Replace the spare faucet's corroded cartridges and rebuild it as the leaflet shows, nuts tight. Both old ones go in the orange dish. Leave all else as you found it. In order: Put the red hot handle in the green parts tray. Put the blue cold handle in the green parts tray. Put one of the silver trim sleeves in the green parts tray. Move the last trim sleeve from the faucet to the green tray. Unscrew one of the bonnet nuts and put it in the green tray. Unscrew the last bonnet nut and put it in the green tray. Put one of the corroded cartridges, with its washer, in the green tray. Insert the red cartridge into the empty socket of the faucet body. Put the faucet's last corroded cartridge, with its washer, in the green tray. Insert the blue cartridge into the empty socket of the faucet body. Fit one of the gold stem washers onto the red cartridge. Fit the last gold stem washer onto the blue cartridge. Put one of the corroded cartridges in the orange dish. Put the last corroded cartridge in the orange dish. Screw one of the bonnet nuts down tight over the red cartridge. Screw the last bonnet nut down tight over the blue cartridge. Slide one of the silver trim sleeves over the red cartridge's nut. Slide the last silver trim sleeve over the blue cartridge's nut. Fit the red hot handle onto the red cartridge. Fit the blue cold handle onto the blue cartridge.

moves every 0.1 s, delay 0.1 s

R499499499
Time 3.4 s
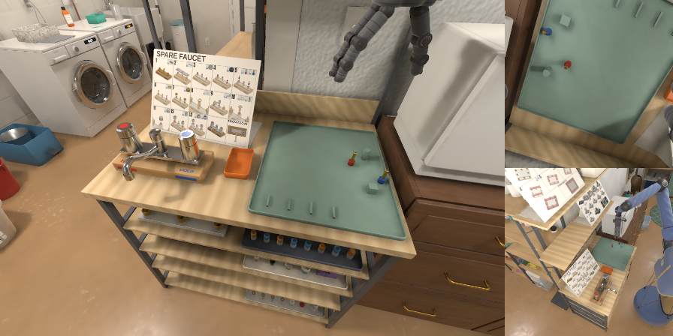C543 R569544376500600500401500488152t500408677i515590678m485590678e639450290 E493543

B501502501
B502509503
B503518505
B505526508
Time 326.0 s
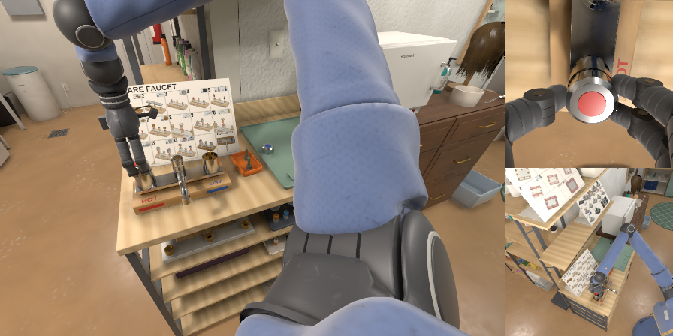C537 R420596380500600500539500408037t500470675i515529677m485530678e523473392 E444537

hold
R501497499t500514496i500489497m500488497
R501498499t500501500i500500501m500500501
Rt500499500i500502500m500501500
Rt500498500i500503500m500503500
R501497499t500497499i500503499m500503499
R501494499t500492500i500508500m500508500
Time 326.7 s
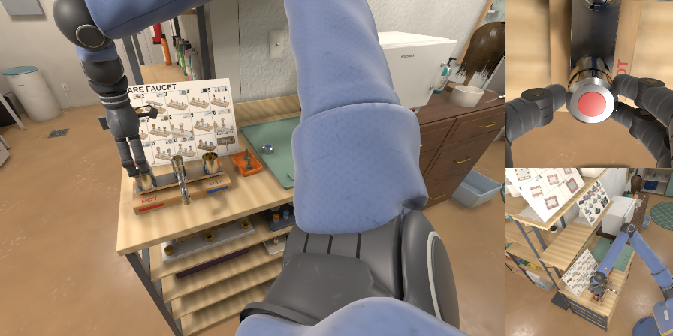C537 R420596380500600500539500408043t500467676i515532678m485533678e524473392 E444537

R500485498t500491500i500508500m500509499e504500499
R501475498t500493501m500508500
R505471501m500503500
R511473505
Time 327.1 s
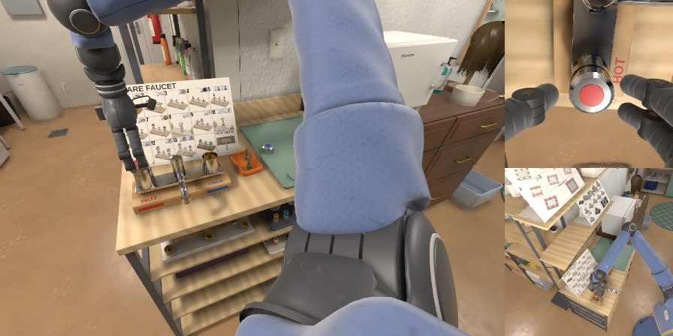C537 R420588380500600500539500408059t500459676i515540678m485542678e526471390 E444537

R523482515i500501500m500499500
R535493523
R542501527
R544504528e541506500
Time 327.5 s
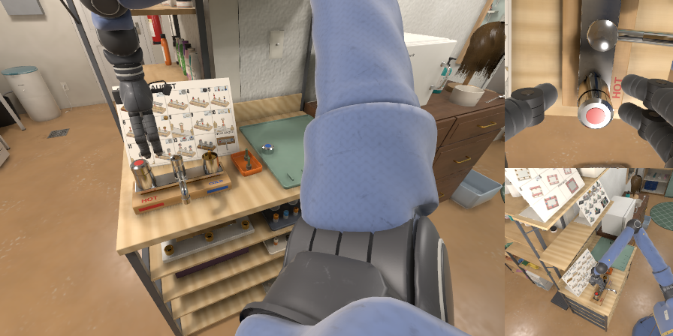C537 R432583388499600499539500408061t500458677i515541678m485542678e537470390 E444537

R544504529e540505498
R544503528501501499500e538502495
R544504528e536501492
R544505529e533498489
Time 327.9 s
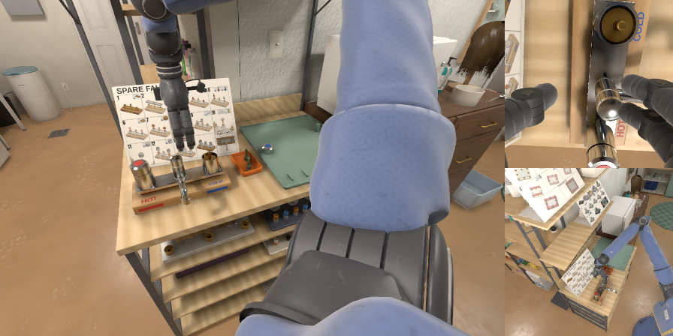C537 R450586401499600499538499408061t500458677i515541678m485541678e556473389 E444537

R545506530e532498488
R545506530e532505493
R544509529e531512497
R543512528e524502491
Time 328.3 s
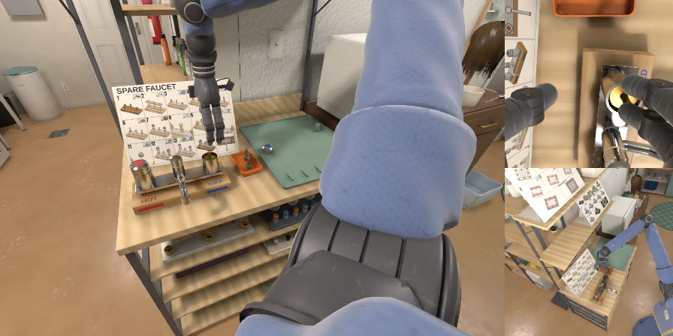C537 R467588412499600499538499408061t500458677i515541678m485541678e571474385 E444537

R543515528e522501490
R543514527501501499500e523509496
R543516528e525517500
R543517529e523517500
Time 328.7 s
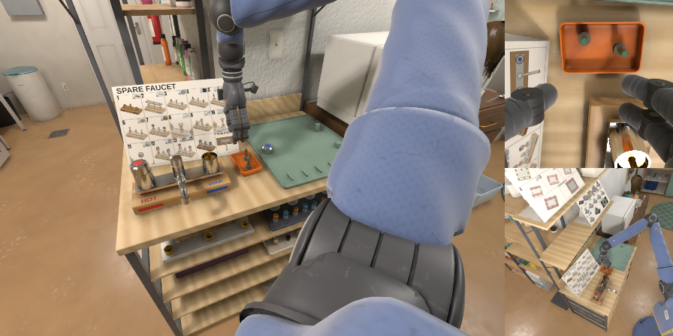C537 R488596426499600499538499407061t500458677i515541678m485541678e583477382 E444537

R542518528e521516499
R542517527
R541518527
R539520525
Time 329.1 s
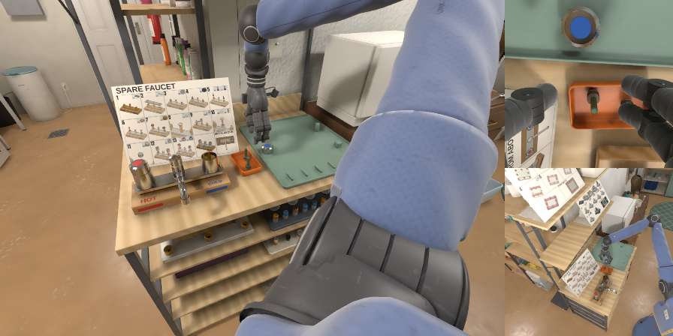C537 R505604439499600498538499407061t500458677i515541678m485541678e592483380 E444537

R529522518
R517521510
R507512504
hold
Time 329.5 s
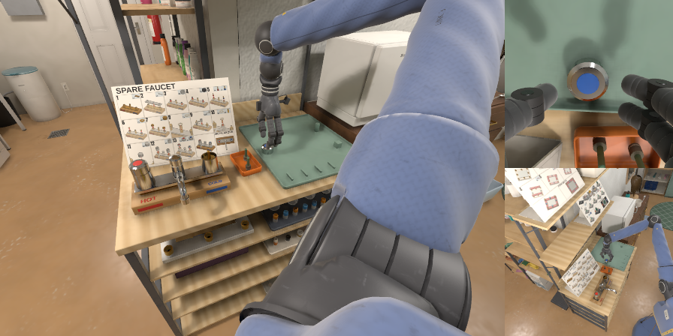C537 R516613446500600498538499407061t500458677i515541678m485541678e597489381 E444537

hold
hold
R500499499
R500499499
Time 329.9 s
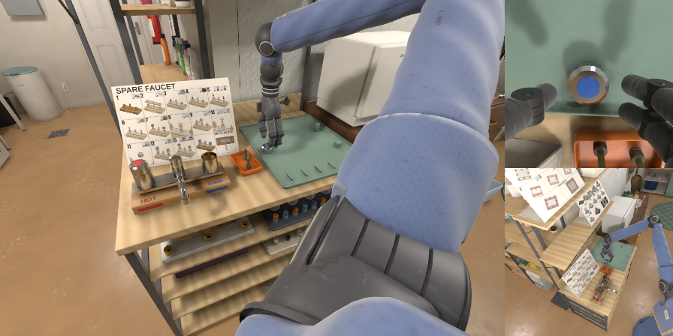C537 R516613446500600499538499407061t500458677i515541678m485541678e597489381 E444537

R500503499
R500512499
R500519499
R500520499
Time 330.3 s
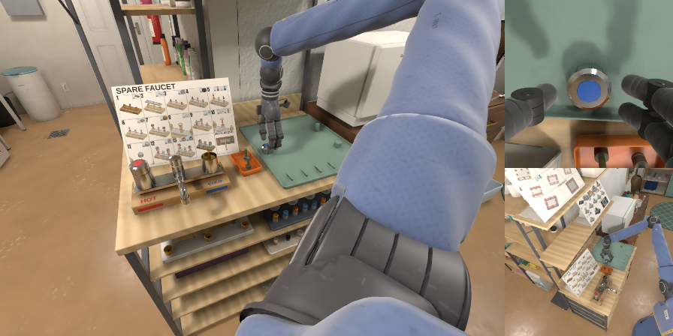C537 R516617446500600499538499407061t500458677i515541678m485541678e597490382 E444537

R500514499501501500500
hold
hold
hold
